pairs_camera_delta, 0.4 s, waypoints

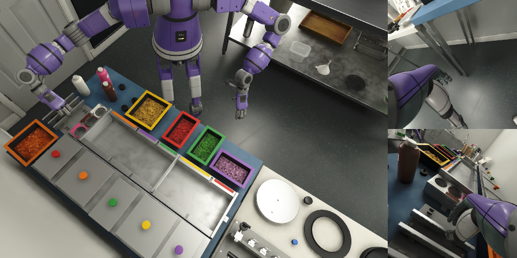R -623 -89 1121, -4 45 89, 82 52 -23, 17, tips 15 31 124, 24 63 125, 6 63 126, -10 40 66. L 245 -122 1351, -8 22 97, -17 -96 20, 96, tips 15 12 123, 21 -106 124, 4 -106 125, -13 -107 122. Base. Camera 1894, 3 -45 -89

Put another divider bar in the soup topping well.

R: position x=-1 y=+16 z=+32 rotation rx=+0.1 ry=+0.0 rz=+0.0 grip=-6 thumb thumb_x=+0 thumb_y=+4 thumb_z=-1 index index_x=-1 index_y=-4 index_z=-1 middle middle_x=+0 middle_y=-4 middle_z=-1 ring ring_x=+0 ring_y=+1 ring_z=-1 | L: position x=+0 y=+0 z=+0 | base forward=+0 left=+0 turn_left=+0.0
